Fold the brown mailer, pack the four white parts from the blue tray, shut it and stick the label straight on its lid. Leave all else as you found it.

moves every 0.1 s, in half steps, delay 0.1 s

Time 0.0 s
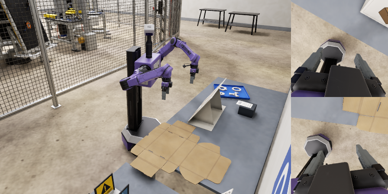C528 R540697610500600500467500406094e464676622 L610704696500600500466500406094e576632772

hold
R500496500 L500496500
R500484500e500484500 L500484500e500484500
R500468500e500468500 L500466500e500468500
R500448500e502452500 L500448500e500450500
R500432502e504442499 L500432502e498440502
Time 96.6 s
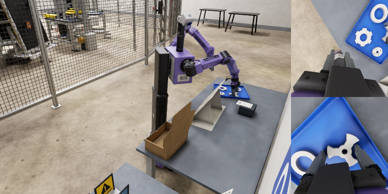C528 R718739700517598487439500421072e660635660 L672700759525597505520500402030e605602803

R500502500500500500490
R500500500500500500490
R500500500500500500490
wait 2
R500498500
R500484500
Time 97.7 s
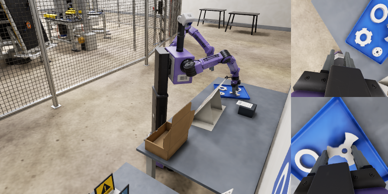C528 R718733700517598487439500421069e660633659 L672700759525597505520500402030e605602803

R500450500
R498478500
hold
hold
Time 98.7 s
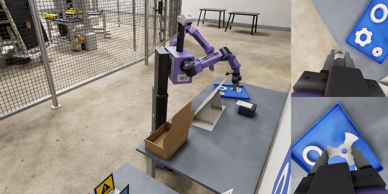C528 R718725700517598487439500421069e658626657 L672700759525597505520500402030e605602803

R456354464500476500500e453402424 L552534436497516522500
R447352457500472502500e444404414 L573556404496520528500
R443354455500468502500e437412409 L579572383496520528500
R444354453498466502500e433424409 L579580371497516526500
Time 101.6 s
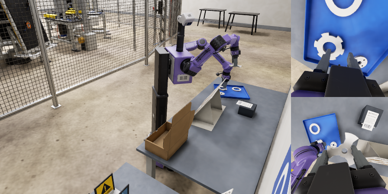C528 R694658681521598496482500402070e629596619 L696732722500600501496501400050e641636770

L498540500
L500524500
L500514500
hold
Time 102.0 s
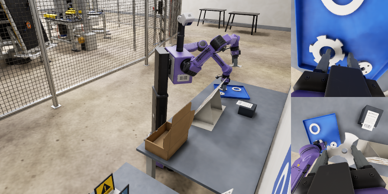C528 R694658681521598496482500402070e629596619 L696739722500600501495501400050e642640769

hold
hold
L500500500500500500460
L500500500500500500460e501508506
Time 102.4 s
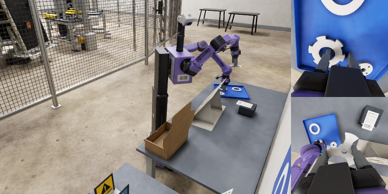C528 R694658681521598496482500402070e629596619 L696739722500600501495501400045e642640768

L500500500500500500460e501508508
L500500502500500500490e501506506
L500500502500500500490
L500500502500500500490
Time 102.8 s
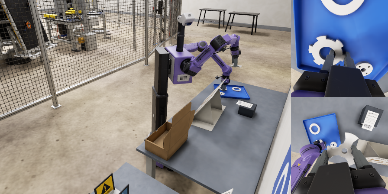C528 R694658681521598496482500402070e629596619 L696740722500600501495501400032e642641769

hold
L500500500
L500496500
L500482500
L500462500
L500432500
L498412498
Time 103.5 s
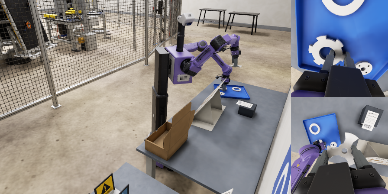C528 R694658681520598496482500402070e629596619 L696738722500600501495501400032e642640770

L498422500
L498450500
hold
hold
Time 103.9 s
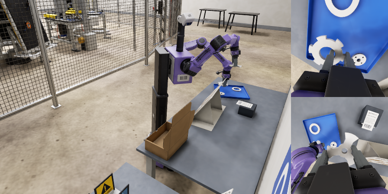C528 R694658681521598496482500402070e629596619 L696727722500600501495501400032e640633771

hold
hold
L484458514500498500500e487470527
L464418532500496500500e469436551
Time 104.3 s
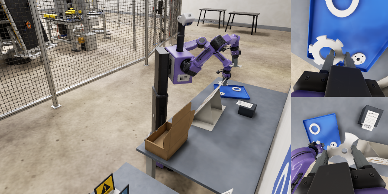C528 R694658681520598496482500402070e629596619 L696726722500600501495501400032e640632771

L438392557500492500500
L414392578500488502500
L396400592500486502500
L389406599500486502500e400410606
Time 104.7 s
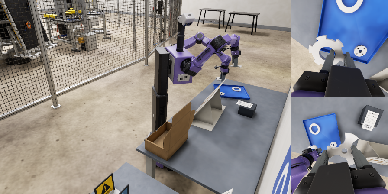C528 R694658681520598496482500402070e629596619 L689713728501600500498500400032e634621780

L386410603500486502500e388422607
L384410600500486502500e378436605
L384410602502486502500e368448600
L389416597502486502500e367462592
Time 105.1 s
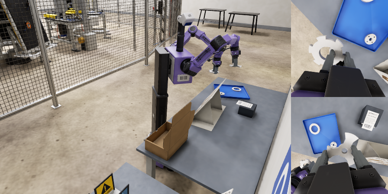C528 R694658681520598496482500402069e629596619 L671698745501600500507499400031e613606800

L417438570
L448464542
hold
hold
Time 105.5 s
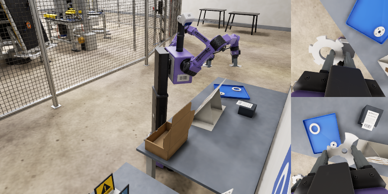C528 R694658681521598496482500402070e629596619 L659688756501600500511500401032e600603808

hold
hold
B500500500
B496500496
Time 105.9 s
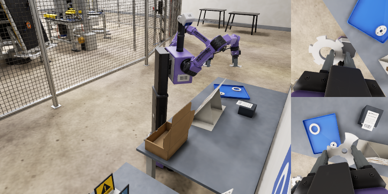C528 R694658681520598496482500402070e629596619 L658688756500600500512500401032e600603808

B488500489
B477500478
R492496497 L494496497 B468501464
B459503450
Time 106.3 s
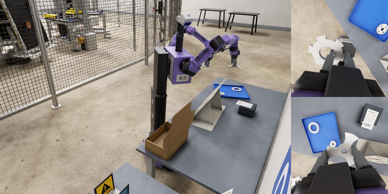C528 R691659680520598496482499402070e624596619 L655689755500600500511500401032e596603808

R493496493 B451504441
L499498494 B443505438
L498498498 B437506436
B432506432
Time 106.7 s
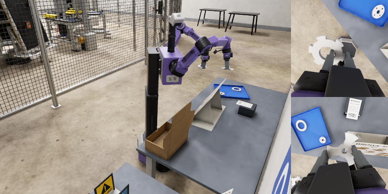C528 R668659661520598494470500405070e595596609 L642688740500600500499500400032e591603800

B428507431
B425507431
R498498500500502500500 B424508431
B424507435
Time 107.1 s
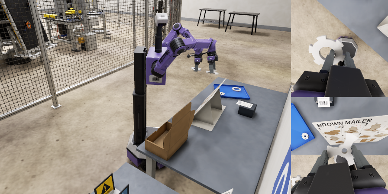C528 R630658640518598490452500412070e549596601 L620688722500600500480500402032e580603790

B426507438
B428506443
R501500504 B433506445
B438505451
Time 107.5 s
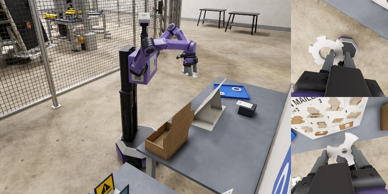C528 R587658626516598487436500423069e501596603 L592688708500600500462500407032e567603783

B445504456
B452504463
B461503469
B470503479
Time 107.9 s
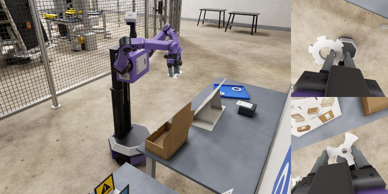C528 R553658621514598484426500433070e465596611 L570688702501600500450500414032e556603779

R506502501 L504502501 B479502489
R508502501 B489502497
L506502503
hold
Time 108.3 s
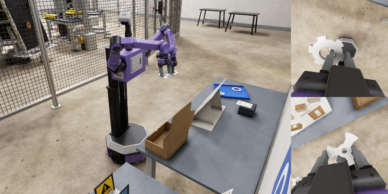C528 R540658621513598484423500437070e451596616 L561688701501600500445501416032e550603779

R504502499500498500500
hold
hold
hold
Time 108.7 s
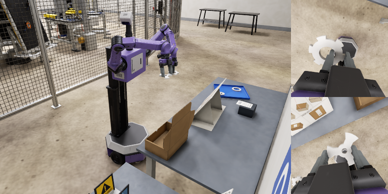C528 R542658622513598484423500436070e452596615 L562688702500600500446500416032e550603780

hold
hold
B501500499
B506500493
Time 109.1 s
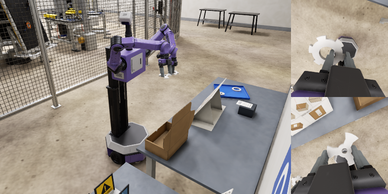C528 R541658621513598484423500436069e452596615 L562688702500600500446500416032e550603779

B514500482
B525499467
R505504495 L505502495 B535498450
B544497436
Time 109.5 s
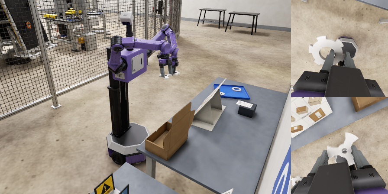C528 R542658617513598483422500438069e453596613 L565688697501600500443500418032e556603774

B551496427
R497500494 L499500494 B558495420
B563494415
B566493411
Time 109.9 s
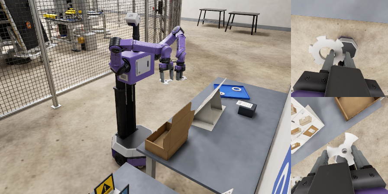C528 R539658592510598481412500453069e450596604 L576688666500600500430500429032e580603744

B567493411
B567493414
B566493418
B562493423
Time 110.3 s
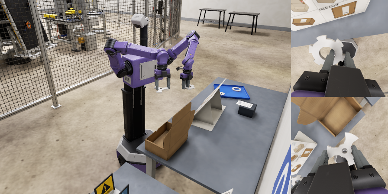C528 R528658559505598480403500475069e444596593 L581688623500600500415500448032e604603698

B556494432
B549495442
B542496453
L499496506 B533497464
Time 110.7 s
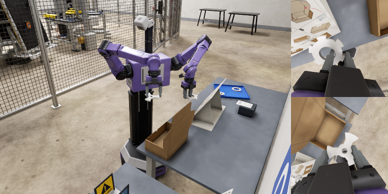C528 R512659534501598479400500496069e437596584 L577689585500600500406500466032e615603654

R501498506 B522497477
L501498506 B512498489
R503496508 L503498508
hold
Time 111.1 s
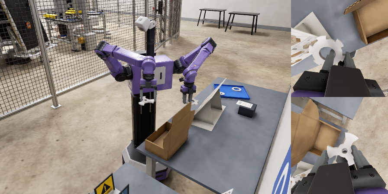C528 R505659524499598479400500504069e435596580 L574688570500600500403500474032e618603636

L501498504
hold
hold
hold
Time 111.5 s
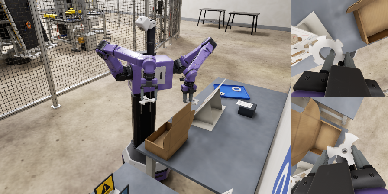C528 R506658525499598479400500503069e435596580 L575688571500600500404500474032e618603636

hold
R502498502
hold
hold
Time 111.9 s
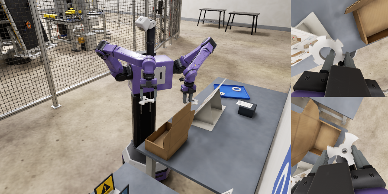C528 R505658525499598479400500504069e435596580 L574688571500600500403500474032e618603636

R500508500500498500500 B500500500
R498550502498490500500
R496602501496478499500e479530471
R496650501496470499500e476546455
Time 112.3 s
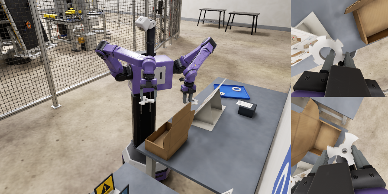C528 R505660525499598479400500503070e435596580 L574688571500600500403500474032e618603636

R500676498494464499500e483556441
R517684490496462499500e509562431
R543678479496462498500e538566422
R581652464500464498500e577572417
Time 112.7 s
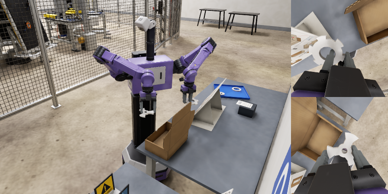C528 R505683524502597477401499487070e432604572 L574688571500600500403500474031e618603636

R613628448502466498500e609578417
R631618440504472501500e629588424
R629624440504476501500e632602432
R599646454e614606446
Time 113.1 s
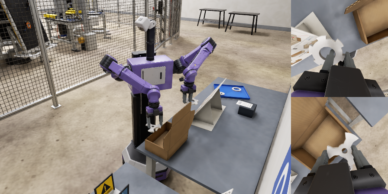C528 R519705517506598479405499469069e446614560 L574688571500600500403500474032e618603636

R564660470500490498500e588606459
R534646486e560590471
R515616496
R506580499
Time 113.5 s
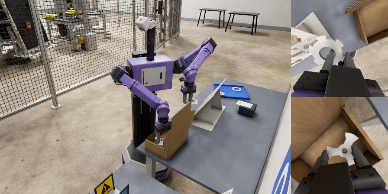C528 R531727511507598481407499463069e461630552 L574688571500600500403500474032e618603636

R502556500
R500536500
R500524500
hold
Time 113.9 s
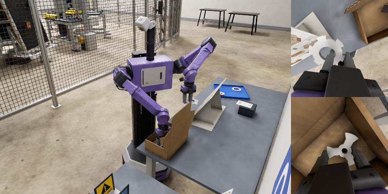C528 R532738511508598481407500462069e465636551 L574688571500600500403500474032e618603636

hold
R500502500
hold
hold
R500502500500500500511
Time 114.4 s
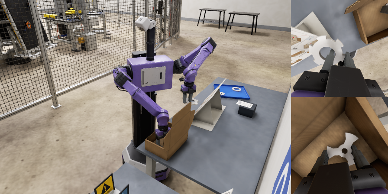C528 R532739511508598481407500462069e465637551 L574688571500600500403500474031e618603636

hold
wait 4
R500494500
R500484500
R500464500
